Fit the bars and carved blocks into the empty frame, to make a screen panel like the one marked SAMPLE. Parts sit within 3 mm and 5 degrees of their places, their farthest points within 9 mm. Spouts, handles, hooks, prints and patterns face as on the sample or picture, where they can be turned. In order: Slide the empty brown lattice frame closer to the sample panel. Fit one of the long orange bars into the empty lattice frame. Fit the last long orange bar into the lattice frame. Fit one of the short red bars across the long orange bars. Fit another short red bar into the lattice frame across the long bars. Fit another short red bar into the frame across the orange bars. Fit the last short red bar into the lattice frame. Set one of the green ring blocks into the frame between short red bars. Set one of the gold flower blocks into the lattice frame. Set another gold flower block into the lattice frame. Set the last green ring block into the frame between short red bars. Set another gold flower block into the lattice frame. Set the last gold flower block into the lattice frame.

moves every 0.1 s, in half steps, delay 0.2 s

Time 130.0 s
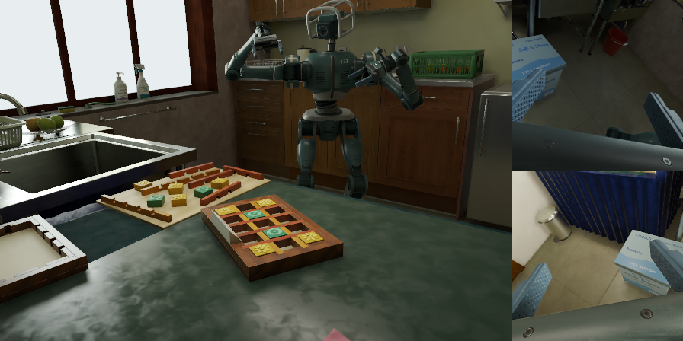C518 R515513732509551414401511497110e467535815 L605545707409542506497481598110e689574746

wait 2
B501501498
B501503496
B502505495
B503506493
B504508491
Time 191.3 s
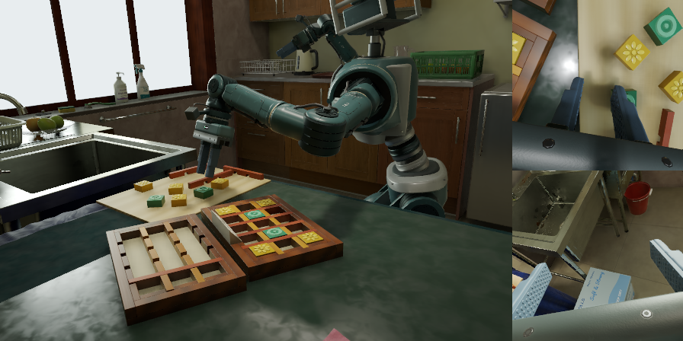C518 R523513674414551509517511598110e614535703 L464579492475595480439500579032e530546450

L501500604500494500500e429508561
L501500604500494500500e434488561
L500504602502492499500e440480560
L500512591502492499500e450484557
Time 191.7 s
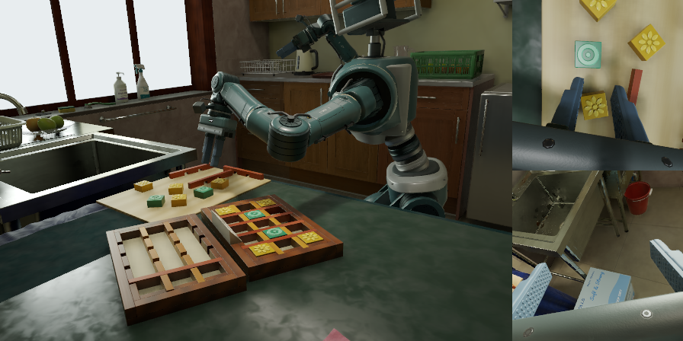C518 R523513674414551509517511598110e614535703 L464579515475595479435500576032e514551463

L502524577e463484547
L501532548501498502500e480488527
L501532520e495492507
L500520504e501494497
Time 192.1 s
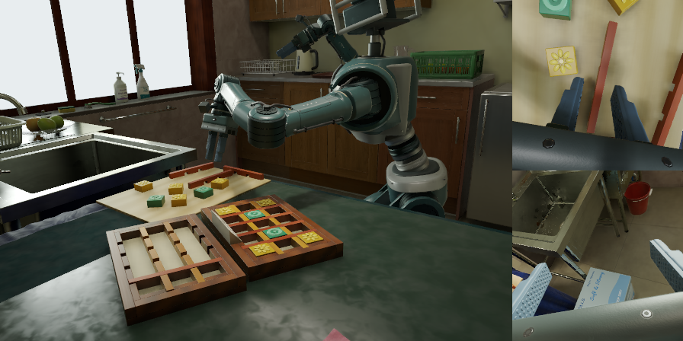C518 R523513674414551509517511598110e614535703 L465583534477595478432500573032e503547476

Le501498497
L500500500
hold
hold
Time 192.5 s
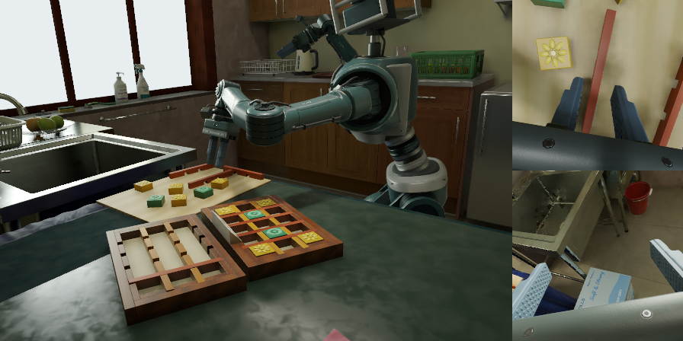C518 R523513674414551509517511598110e614535703 L465586535476595478431500573032e502546477

hold
hold
L499500498
hold
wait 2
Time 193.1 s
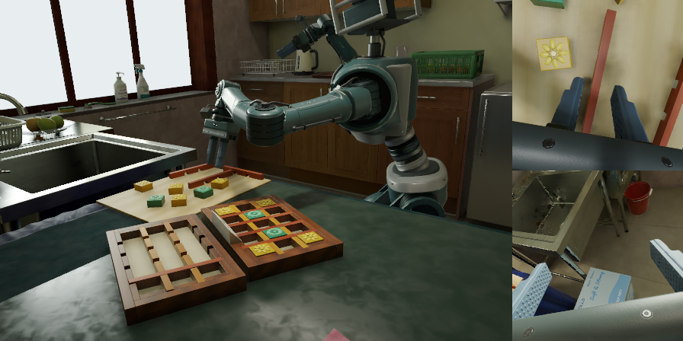C518 R523513674414551509517511598110e614535703 L465586535476595478431499573032e502546476

L494514492499498498492
L487526486
L488534488
L492536493
L496534497
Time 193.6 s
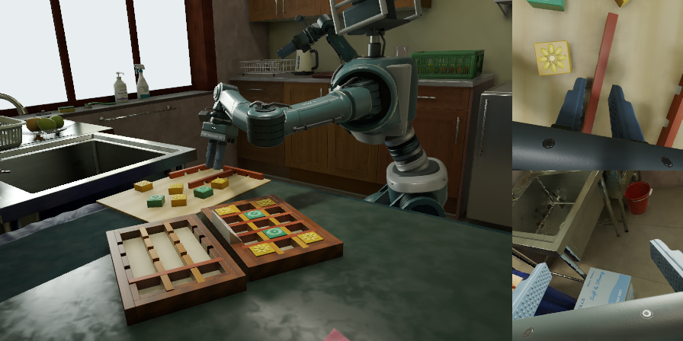C518 R523513674414551509517511598110e614535703 L463590533477595478431500572024e503547475

L499528498
L500516500
hold
hold
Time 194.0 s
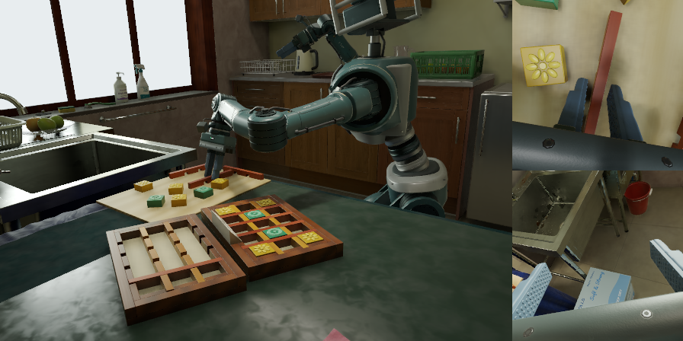C518 R523513674414551509517511598110e614535703 L462597532477595477431500572024e504550475

L500500500500500500476
hold
hold
hold
hold
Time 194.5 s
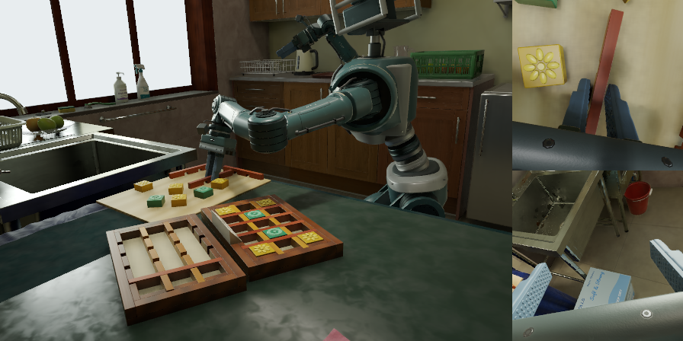C518 R523513674414551509517511598110e614535703 L462597532477595477431500572014e503550475

hold
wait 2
L500480500
L500460500
L500436500e495470503
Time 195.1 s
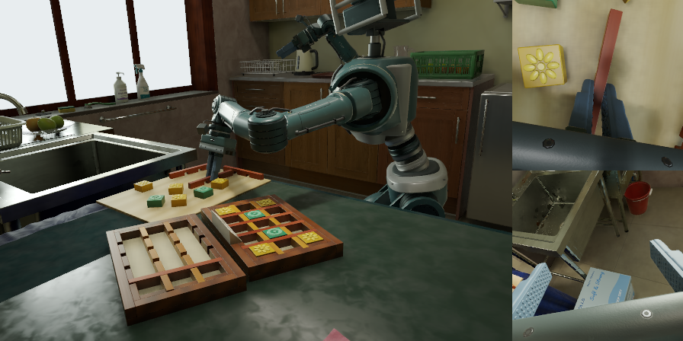C518 R523513674414551509517511598110e614535703 L462595532477595477431500572011e503549475

L501424493e499452494
L500432464500502500500e515456475
L498450432502506499500e537474449
L496476409501508497500e553488435
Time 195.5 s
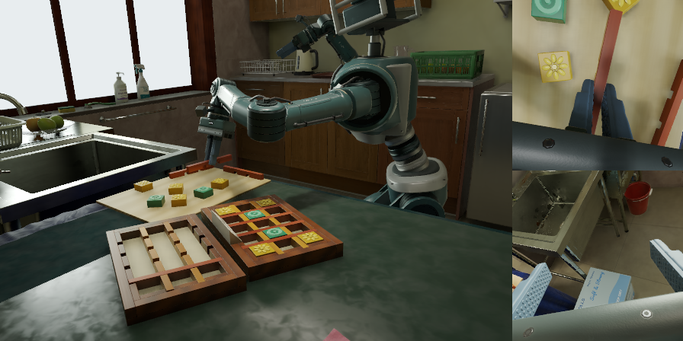C518 R523513674414551509517511598110e614535703 L462581529477595478431500572011e504541473

L497492397499508498500
L497500393500508500500
L496500391500508500500
L496500391500508500500
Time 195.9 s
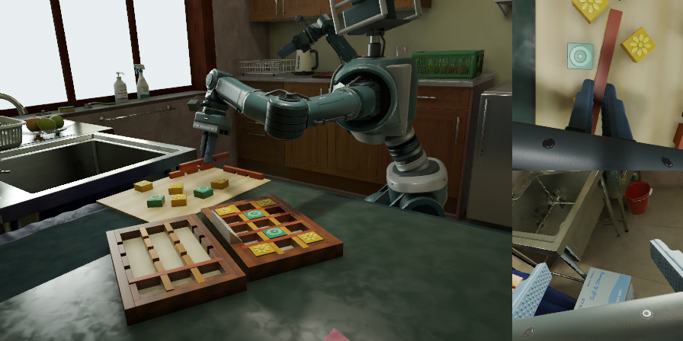C518 R523513674414551509517511598110e614535703 L461578508476595480436500577011e517539459

L496500391499510498500
L496500391499510498500
L494500392500508500500
L497500393500508500500
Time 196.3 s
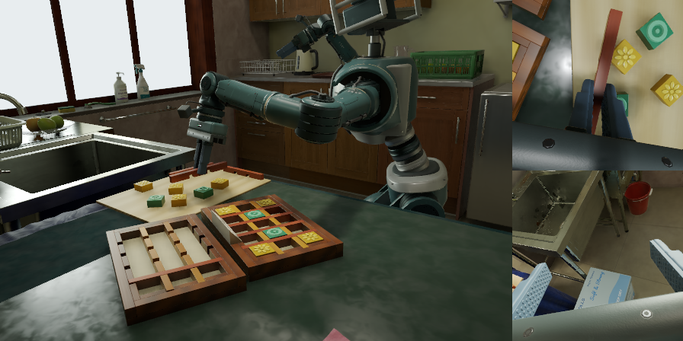C518 R523513674414551509517511598110e614535703 L460578487476595482441501580011e528539451

L497500393500510500500
L496498391500510500500
L496498391499508498500
L497500393499508498500
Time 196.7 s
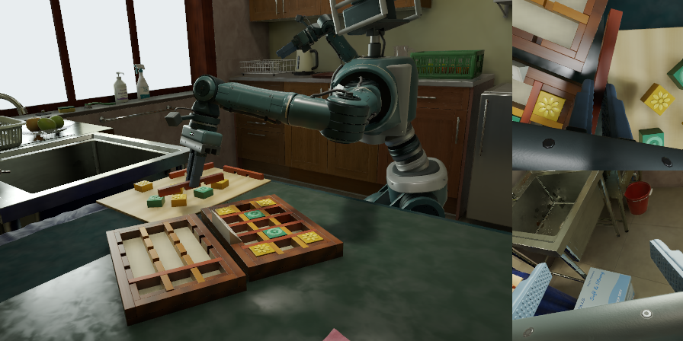C518 R523513674414551509517511598110e614535703 L459578463475596484446500584011e540538445

L497500393500510500500
L497500393500510500500
L497500393500508500500
L496502395499508498500
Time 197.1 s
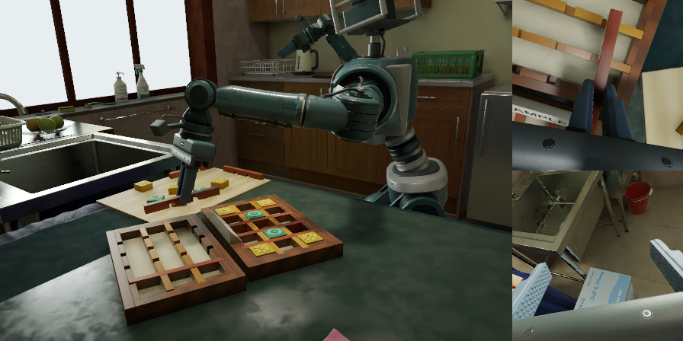C518 R523513674414551509517511598110e614535703 L457578440475596486452500588011e545537443

L496506400499508498500
L497524419498508501500
L496542442498506501500
L497546466
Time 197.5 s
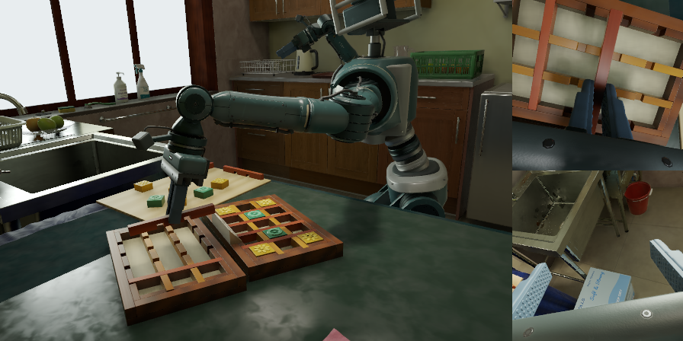C518 R523513674414551509517511598110e614535703 L456580416475596488458500591011e541538445

L498538487
L499520498
hold
hold
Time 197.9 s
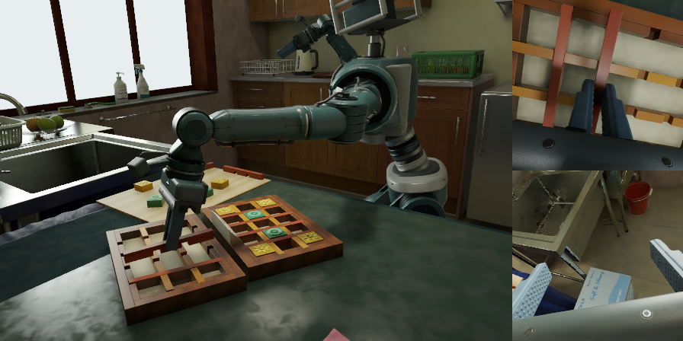C518 R523513674414551509517511598110e614535703 L456588411475596488459501591011e540539445

L501500502
hold
L497500499
L489500496
L484500494
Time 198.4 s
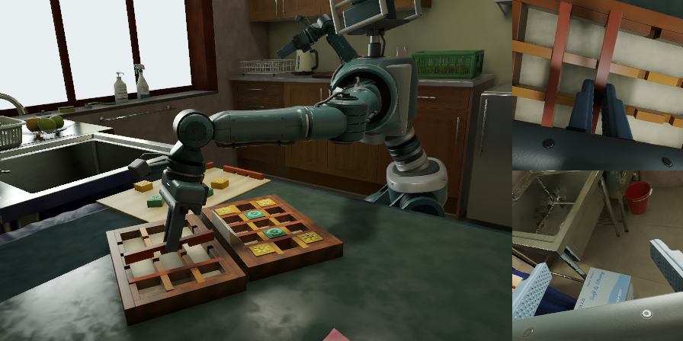C518 R523513674414551509517511598110e614535704 L456588411475596488459501591011e540539445

L489500496500502500500
hold
hold
hold
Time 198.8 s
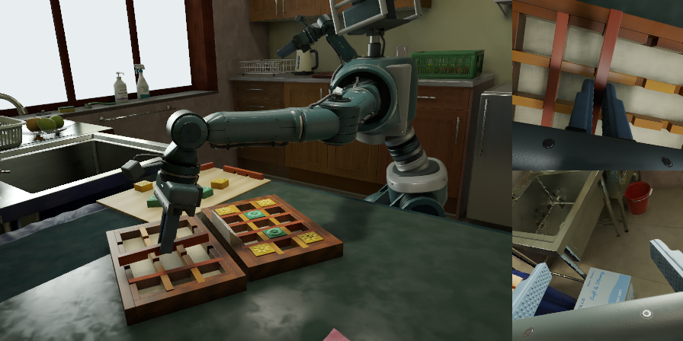C518 R523513674414551509517511598110e614535703 L454588410475596488460501592011e537539446

L503500501
L508500503
L511500504
L509502505
L505504502
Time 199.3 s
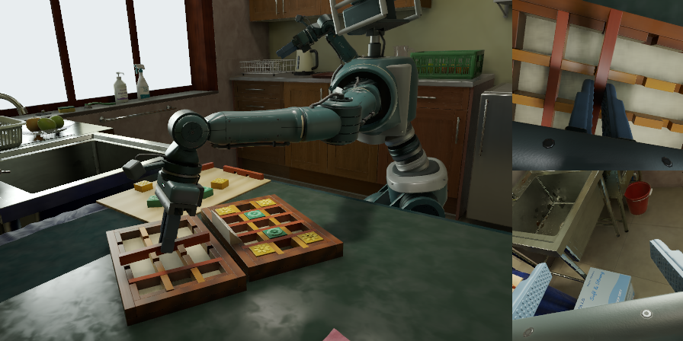C518 R523513674414551509517511598110e614535703 L454588411475596488460501592011e538539446

L503506501
L500506500
L500506500
L498506501
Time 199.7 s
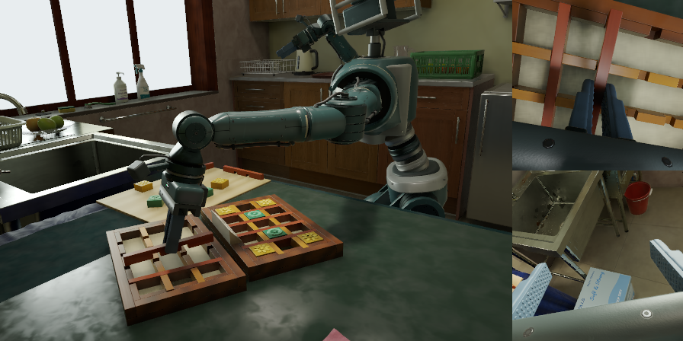C518 R523513674414551509517511598110e614535703 L456589411475596488460501592011e540539445

L498506501501500502500
L497506499
L499506498499500503500
L498508501497500504500
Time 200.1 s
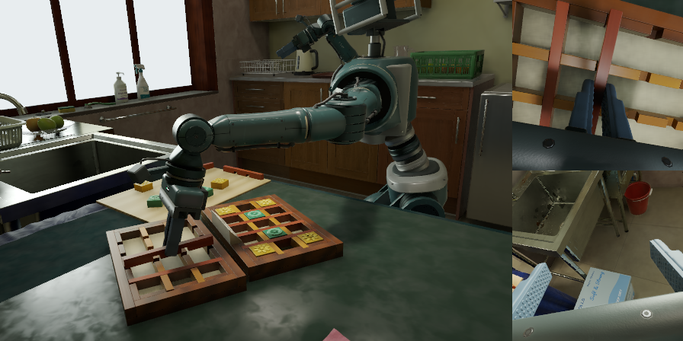C518 R523513674414551509517511598110e614535703 L456590411474596489460500592011e540539445

L500508500496500506500
L500512500
L500514500
L500516500
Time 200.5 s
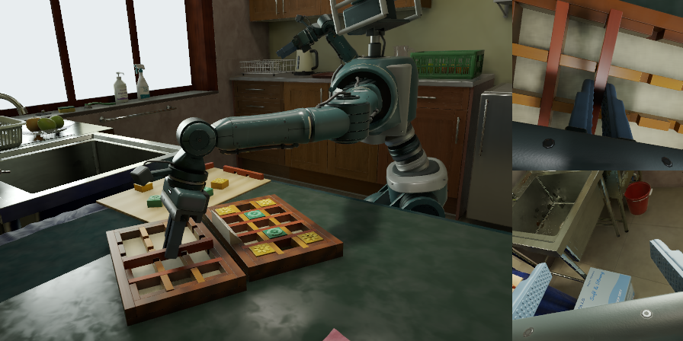C518 R523513674414551509517511598110e614535703 L456591411471595487460500591011e542538444

L500518500
L500520500
L500524500
L500526500
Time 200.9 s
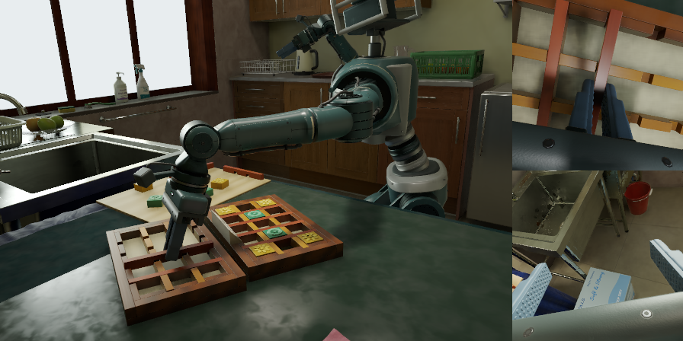C518 R523513674414551509517511598110e614535703 L456592411469594487459500591011e543538444

L500528500
L500528500
L500530500
hold
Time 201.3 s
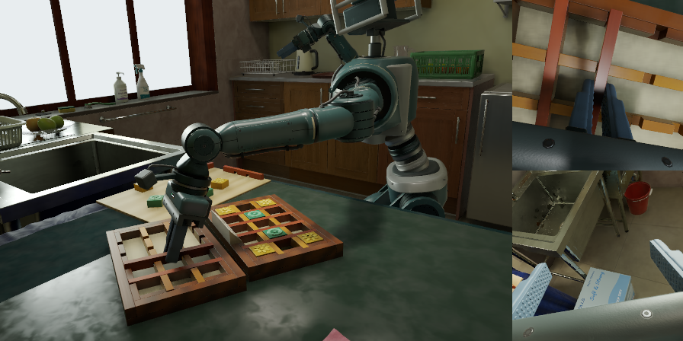C518 R523513674414551509517511598110e614535703 L456593411469594486459500591011e543538444

L500520500
hold
hold
L500522500
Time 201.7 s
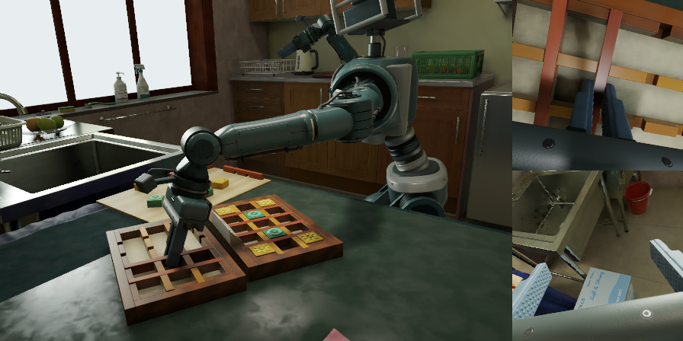C518 R523513674414551509517511598110e614535703 L456595411469594487460500591011e543538444

L500526500
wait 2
L501528502
L501530502
L501534502
L501536502
hold
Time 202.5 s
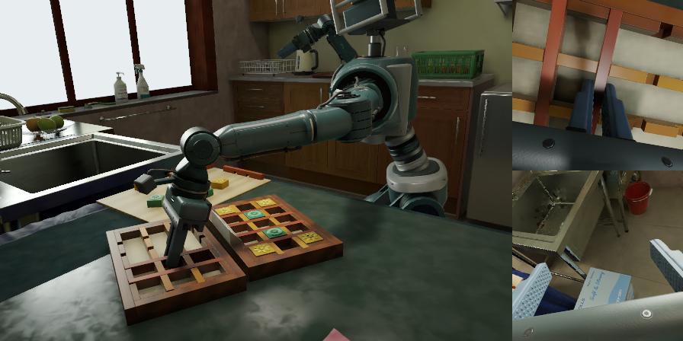C518 R523513674414551509517511598110e614535703 L456595411470594487459500591011e542539444

hold
L501520502
L500506500499500498510
L500502500501500497509
hold
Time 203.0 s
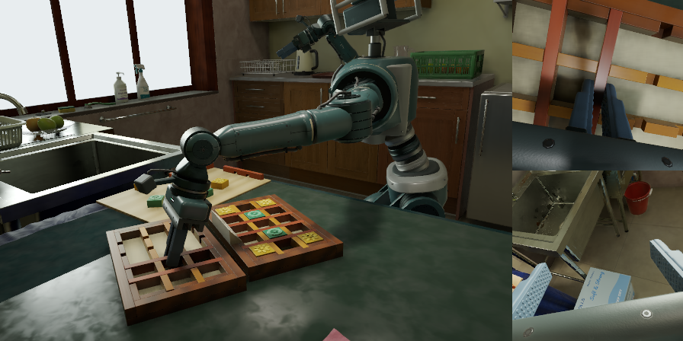C518 R523513674414551509517511598110e614535703 L456595411470594486459501591011e543538444

hold
hold
hold
hold
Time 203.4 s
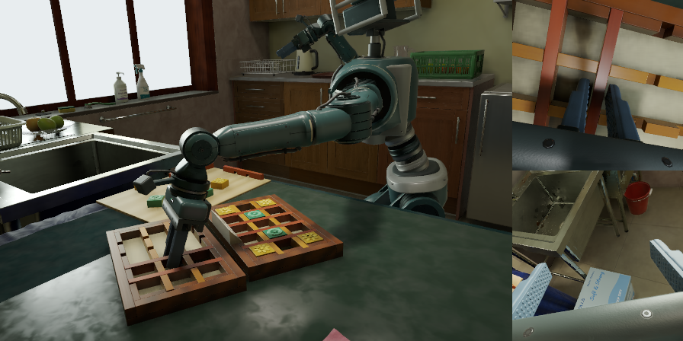C518 R523513674414551509517511598110e614535704 L456595411471595487459500591020e542539444

hold
L500482500
L500462504
L499446521
L499444543500498500512
